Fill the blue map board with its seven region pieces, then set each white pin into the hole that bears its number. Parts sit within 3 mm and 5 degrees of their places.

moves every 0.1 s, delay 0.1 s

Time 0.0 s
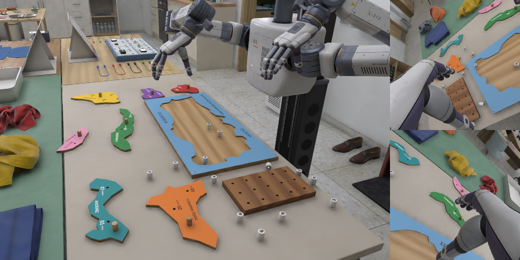C527 R483582512500600500406500465096t515488623i521606624m504606625r487607622l472604602e483553598 L563566471500600500594500535096t515512623i521394624m504394625r487393622l472396602e658554458

hold
B500500495
B500500482
B500500465
B500500449
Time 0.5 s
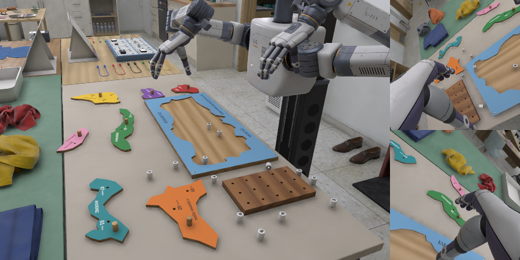C527 R481582516500600500405500468096t515488623i521606624m504606625r487607622l472604602e483553601 L560566472500600500595500532096t515512623i521394624m504394625r487393622l472396602e656554456

B500500439
B500500435
B500500435
B500500441
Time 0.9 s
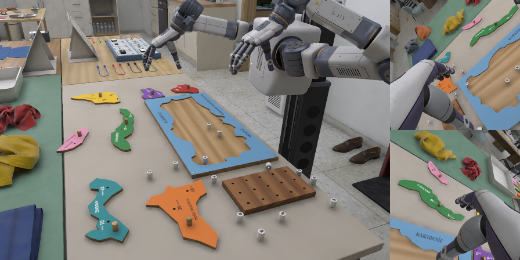C527 R472582538500600500401500486096t515488623i521606624m504606625r487607622l472604602e489553620 L541566481500600500599500514096t515512623i521394624m504394625r487393622l472396602e634554448

B500500452
B500500467
B500500484
hold
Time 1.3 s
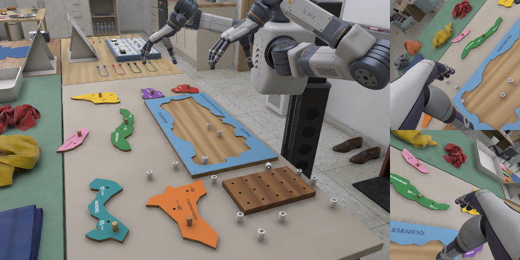C527 R467582555500600500400500499096t515488623i521606624m504606625r487607622l472604602e496553636 L529566489500600500600500501096t515512623i521394624m504394625r487393622l472396602e614554444

hold
hold
hold
hold
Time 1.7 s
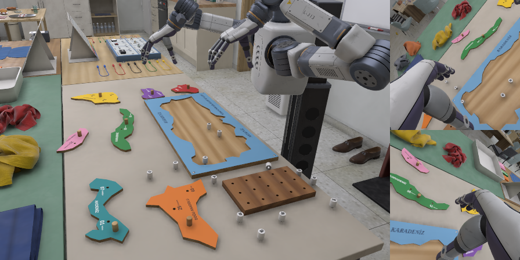C527 R468582555500600500400500499096t515488623i521606624m504606625r487607622l472604602e497553637 L529566489500600500600500501096t515512623i521394624m504394625r487393622l472396602e614554444

hold
Li501500500r500505501
Lm501500500r500528499l501515506
Li502500500m502500500r501560478l505546502
Lr502560452l507564478
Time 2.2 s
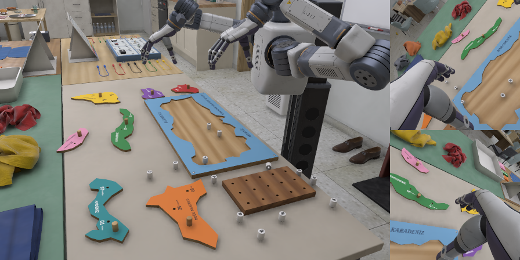C527 R468582555500600500400500499096t515488623i521606624m504606625r487607622l472604602e497553637 L529566489500600500600500501096t515512623i522395624m504394625r487401623l472398604e613554444

Lr504536447l506549454
Ll503521458
Ll500500478
Ll500499493
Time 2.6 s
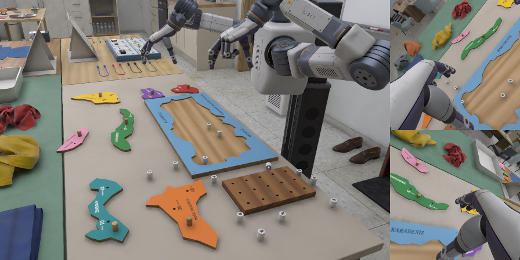C527 R468582555500600500400500499096t515488623i521606624m504606625r487607622l472604602e497553637 L529566489500600500600500501096t515512623i523394624m506394625r490460570l478463568e613554444

R500500505 L497504501500503500500t500491501i501512501m500509500r500500499l501499496
R501500518e504487522 L489513502500510500500t500488501i501515501m500512500
R501500535e508479539 L480522504500518500500t500488501i500514500m500512500
R502499551e511485553 L475529506500524500500t500488500i500511500m500512500
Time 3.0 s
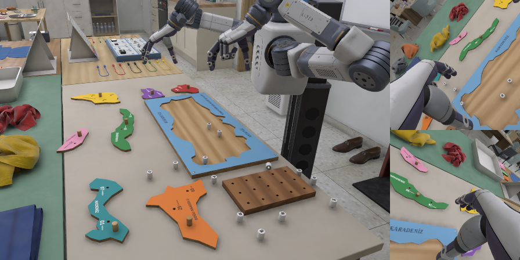C527 R468582558500600500400500499096t515488623i521606624m504606625r487607622l472604602e497551640 L527569489500600500600500494087t515505624i524405626m506401625r490460566l479461560e612555443

R502500561 L474534509500527500500t500487500i500512500m500512500
R502501564 L476536511500528500500t500487500i500513500m500512500
R503500564 L480536513500529501500t500488500i500512500m500512500
R503500563 L484536515500529501500t500489500i500512500m500512500
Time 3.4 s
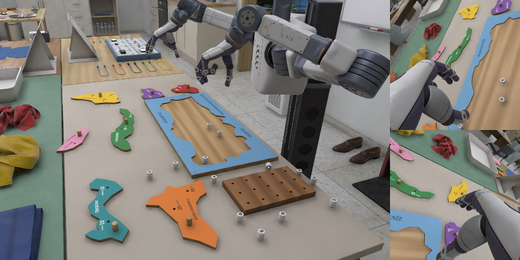C527 R469582582500600500400500499096t515488623i521606624m504606625r487607622l472604602e504549665 L516583493501600500590499457057t515490624i524420625m506416625r490460566l479461559e604559440

R503500563 L489535518500529501500t500490500i500511500m500512500
R503500563 L493535520500528500500t500491500i500505500m500512500
R502500562 L496535522500528500500t500491500i500504500m500505500
R502500561 L500536524500528501500t500497500m500504500
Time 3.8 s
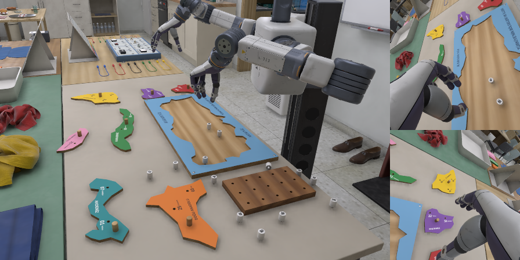C527 R471582610500600500400500499096t515488623i521606624m504606625r487607622l472604602e517554689 L511598501500600500564500423031t515478624i524433625m506430625r490460566l479461559e593562437

R502500557 L504536527500529501500t500496500
R502500544 L508535529500529500500t500497499i500503499m500504499r500500499
R501500529 L509533528500526500500t500498500i500501500m501501500
R500500513 L508528522500520500500
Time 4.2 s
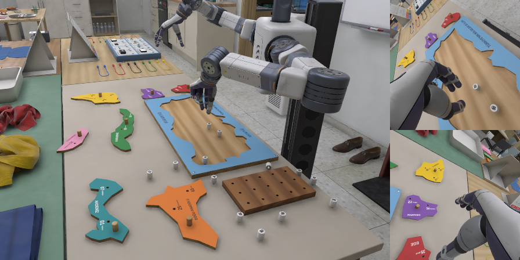C527 R472582633500600500400500499096t515488623i521606624m504606625r487607622l472604602e534559705 L513614512500600500526500403023t515472624i524435625m506434625r490460566l479461559e579569436

L507519515500513500500m500499500
L504509507500506500500
hold
hold
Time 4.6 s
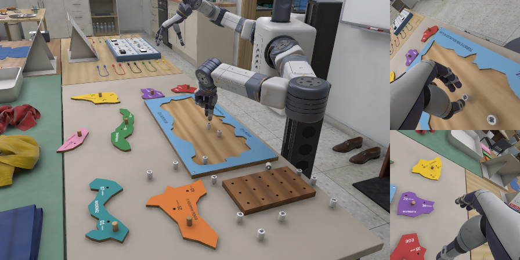C527 R473582637500600500400500499096t515488623i521606624m504606625r487607622l472604602e536560706 L516622519500600500505500400022t515472624i524435625m506435625r490460566l479461559e571574437

hold
L499509499
L499518498t500494500i500505500m500504500
L500521498
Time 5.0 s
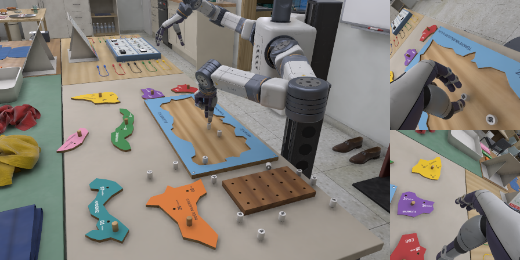C527 R473582637500600500400500499096t515488623i521606624m504606625r487607622l472604602e536560706 L516625519500600500505500400022t515472625i524435625m506435625r490460566l479461559e571574437

L500518499i500506500m500504500
L500510500t500496500m500504500
L500503500t500496499m500501500
Lt501491497i499504498m500503498r500500498l500500498
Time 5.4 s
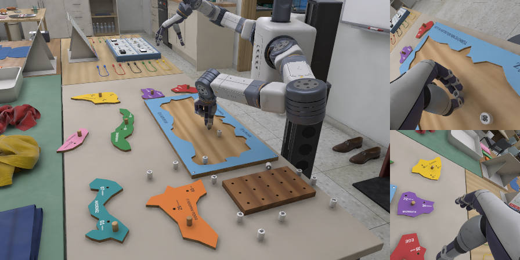C527 R473582637500600500400500499096t515488623i521606624m504606625r487607622l472604602e536560706 L515631519500600500505500400011t515466625i524441626m506439625r490460566l479461559e571575437

Lt501488496i499506498m500505498r500500497
Lt501490497m500505498l501500497
Lt500494498i499504499r500500497
L500498500r500500497l501499498
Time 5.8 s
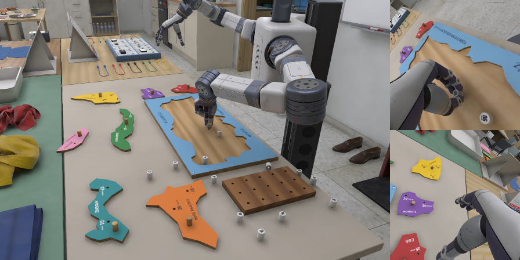C527 R473582637500600500400500499096t515488623i521606624m504606625r487607622l472604602e536560706 L516631519500600500505500400008t515464624i524442625m506439625r490460563l479460557e571575437

L499487500l500500498
L500475497t501493498r500500497l500500498
L505473482500498500500
L511478465500497500500r500499497l500499498
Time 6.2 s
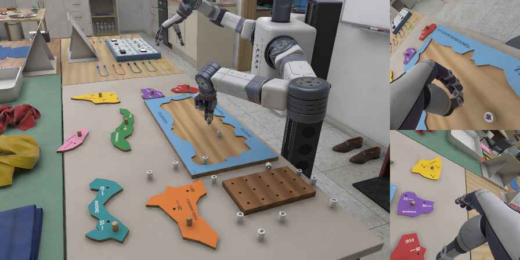C527 R472582637500600500400500499096t515488623i521606624m504606625r487607622l472604602e536560706 L516624517500600500505500400008t515464624i524442625m506440625r490460560l479460554e572574437

L516488452501497501500t501491497l500499498
L517496445501496501500t501490497i499504498m500505498l500499498e555470506
L518500443501496500500t501489496i499505498r499499498l500499498e548476510
L517500442500496500500m500506498e542481511
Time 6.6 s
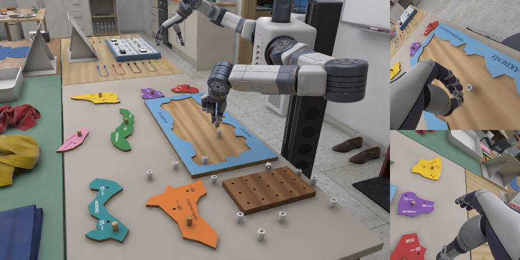C527 R473582637500600500400500499096t515488623i521606624m504606625r487607622l472604602e536560706 L522620496498600501511501401008t515464624i524442625m506440625r490459557l479459552e592561437

L518501442500496501500r499499499e536485512
L518501441500496501500t500490497r500498499
L518501441500496500500
R500500500 L517500441500496500500
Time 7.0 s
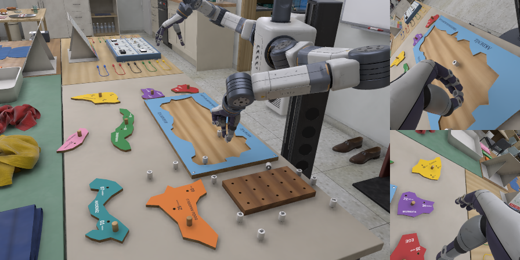C527 R473582637500600500400500499096t515488623i521606624m504606625r487607622l472604602e536560706 L529620471497600502517503401008t515464624i524443625m506440625r490457556l478458551e608554442

L517500442500496501500
L517500444500496501500
L516503448500496500500
L514507456500497500500
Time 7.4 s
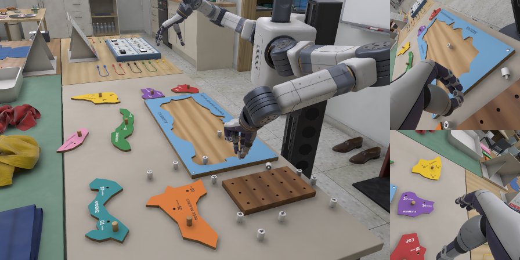C527 R473582637500600500400500499096t515488623i521606624m504606625r487607622l472604602e536560706 L536620446495600503523504403008t515464624i524443625m506440625r490457556l478458551e614553445

L508514474
L502518490
L500513498
hold
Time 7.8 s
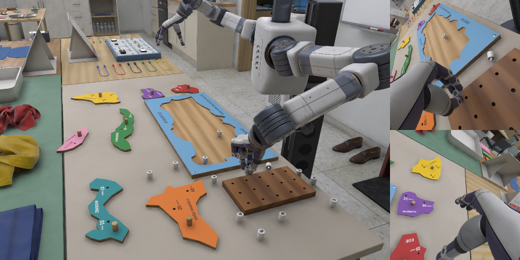C527 R473582637500600500400500499096t515488623i521606624m504606625r487607622l472604602e536560706 L539626436495600503525505403008t515464624i524443625m506440625r490457556l478458551e613555444

hold
hold
L500505500499499501500
L500510500499499502500
L500511500t501490497i499504499m499507497
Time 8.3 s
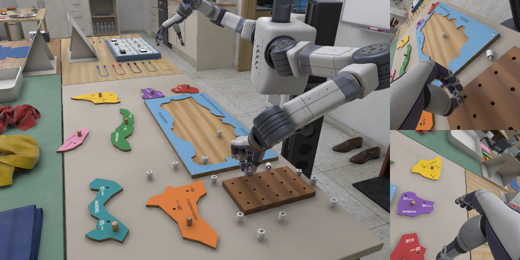C527 R473582637500600500400500499096t515488623i521606624m504606625r487607622l472604602e536560706 L539627436495600502525504403008t515464624i524443625m506440625r490457556l478458551e613555444

L500510500
L500507500
hold
hold
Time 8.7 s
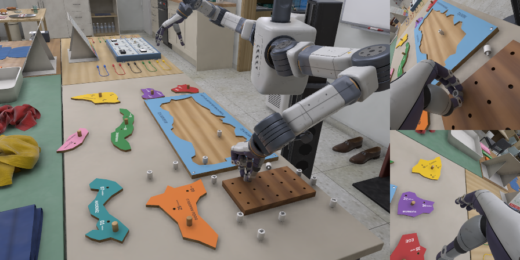C527 R473582637500600500400500499096t515488623i521606624m504606625r487607622l472604602e536560706 L539631436493600502525504403008t515464624i523443625m505440625r490457556l478458551e612556443

Lt501492498i500503499m500505498
L500499500t500497499i500501499m500502499
L500498500t500501500i500499500m500499500
L500498500t500503500i500496500m500497500
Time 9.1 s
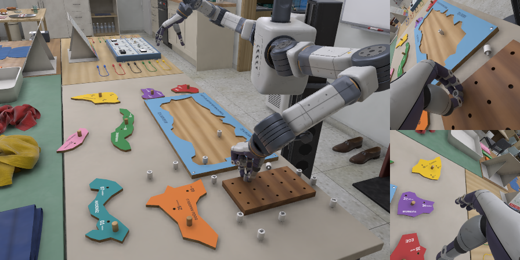C527 R473582637500600500400500499096t515488623i521606624m504606625r487607622l472604602e536560706 L539631436493600502525504403008t515464624i524443625m505440625r490457556l478458551e612555443

L500494500t500505500i500495500m500495500
L500490500t500506500i500492500m500494500r500502504l500501504
L500493500i500495500m501497500l500501503
Lr500502507l501502506
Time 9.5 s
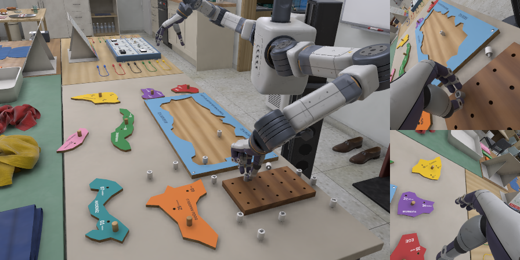C527 R473582637500600500400500499096t515488623i521606624m504606625r487607622l472604602e536560706 L539628436493600502526504403018t515469624i524437625m505435625r490457556l478459551e613555444

Ll500500503
Lr500500503l500500503
L500498500t500499500i500499500r500501504l500501503
L499489502t500500501i500501500r500500502l500500502
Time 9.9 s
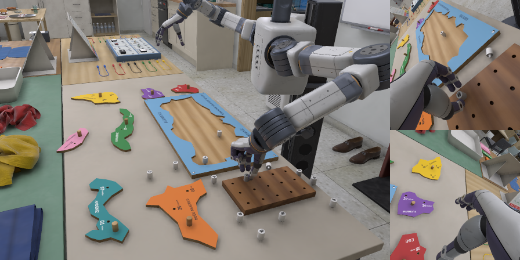C527 R473582637500600500400500499096t515488623i521606624m504606625r487607622l472604602e536560706 L539628436493600502526504403022t515472624i524434625m506434625r490459563l478460557e613555444

L495481505500497500500r500500502
L482484515500489499500r500500501l501500501
L468492525500481498500
L461497531500476497500t500500499
